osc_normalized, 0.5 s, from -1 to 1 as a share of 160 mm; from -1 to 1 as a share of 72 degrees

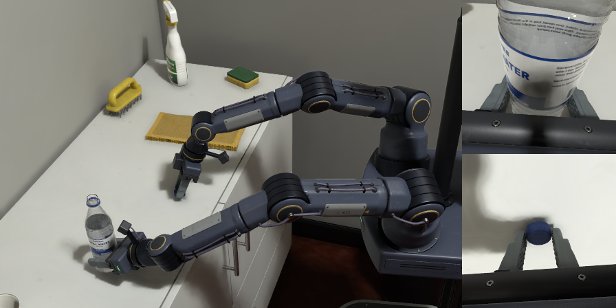R 699 49 26, 37 12 -92, -29 96 1, 33. L 839 329 37, 88 -28 -38, -31 -95 0, 63. Camera 271 1409 1192, 16 -79 -60, -99 -16 -5

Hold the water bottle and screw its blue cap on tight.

[-0.258, -0.234, -0.054, 0.000, -0.003, 0.160, 0.18, 0.000, 0.000, 0.000, 0.000, 0.000, 0.000, -0.09]
